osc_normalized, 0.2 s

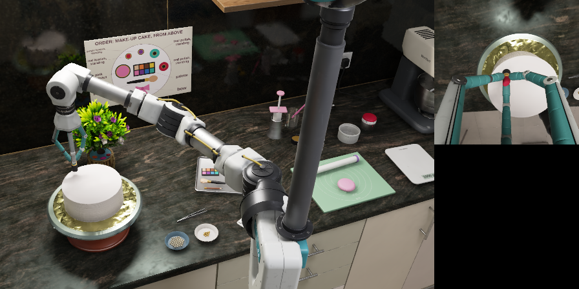R 611 -543 1222, 0 0 -100, -97 24 0, 11, tips 0 -12 199, 10 6 199, -11 6 199. Base. Camera 244 844 2395, -7 -78 -62, -100 5 5

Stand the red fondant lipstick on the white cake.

[-0.003, -0.007, -0.059, 0.000, 0.000, 0.000, 1.00, 0.000, 0.000, 0.000, 0.000, 0.000, 0.000, 0.000, 0.000, 0.000, 0.000, 0.000, 0.000]
